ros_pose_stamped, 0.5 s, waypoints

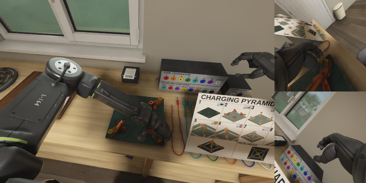R 510 -290 372, 58 27 -76, 69 32 65, 28, tips 13 19 105, 20 59 105, 5 60 105, -8 34 55, -18 33 50. L 364 -72 52, 1 -1 -100, 0 100 -1, 25, tips 12 -25 103, 20 -63 105, 5 -62 105, -8 -34 55, -18 -33 49. Base. Head 8 48. Camera 129 8 629, 66 9 -74, 14 -99 0
right_pose: {position: {x: 0.5101, y: -0.2901, z: 0.3718}, orientation: {x: 0.506, y: 0.791, z: 0.290, w: 0.184}}
right_gripper: {position: 0.0282}
right_thumb: {thumb_x: 0.0129, thumb_y: 0.0189, thumb_z: 0.1048}
right_index: {index_x: 0.0198, index_y: 0.0594, index_z: 0.1053}
right_middle: {middle_x: 0.0051, middle_y: 0.0600, middle_z: 0.1053}
right_ring: {ring_x: -0.0082, ring_y: 0.0340, ring_z: 0.0555}
right_little: {little_x: -0.0181, little_y: 0.0328, little_z: 0.0497}
left_pose: {position: {x: 0.3642, y: -0.0722, z: 0.0522}, orientation: {x: -0.002, y: 1.000, z: -0.003, w: 0.003}}
left_gripper: {position: 0.0251}
left_thumb: {thumb_x: 0.0121, thumb_y: -0.0248, thumb_z: 0.1027}
left_index: {index_x: 0.0203, index_y: -0.0628, index_z: 0.1053}
left_middle: {middle_x: 0.0055, middle_y: -0.0622, middle_z: 0.1049}
left_ring: {ring_x: -0.0082, ring_y: -0.0339, ring_z: 0.0552}
left_little: {little_x: -0.0183, little_y: -0.0330, little_z: 0.0491}
base: {forward: 0.0000, left: 0.0000, turn_left: 0.000}
head: {pan: 0.139, tilt: 0.837}

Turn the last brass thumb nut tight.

right_pose: {position: {x: 0.5118, y: -0.2893, z: 0.3709}, orientation: {x: 0.506, y: 0.791, z: 0.289, w: 0.184}}
right_thumb: {thumb_x: 0.0130, thumb_y: 0.0190, thumb_z: 0.1049}
right_index: {index_x: 0.0197, index_y: 0.0589, index_z: 0.1052}
right_ring: {ring_x: -0.0083, ring_y: 0.0340, ring_z: 0.0549}
right_little: {little_x: -0.0180, little_y: 0.0329, little_z: 0.0497}
left_pose: {position: {x: 0.3650, y: -0.0657, z: 0.0504}, orientation: {x: -0.001, y: 1.000, z: 0.002, w: -0.003}}
left_gripper: {position: 0.0529}
left_thumb: {thumb_x: 0.0151, thumb_y: 0.0030, thumb_z: 0.1049}
left_index: {index_x: 0.0203, index_y: -0.0627, index_z: 0.1052}
left_middle: {middle_x: 0.0054, middle_y: -0.0622, middle_z: 0.1052}
left_ring: {ring_x: -0.0082, ring_y: -0.0336, ring_z: 0.0553}
left_little: {little_x: -0.0173, little_y: -0.0330, little_z: 0.0498}
base: {forward: 0.0000, left: 0.0001, turn_left: 0.001}
head: {pan: 0.142, tilt: 0.837}
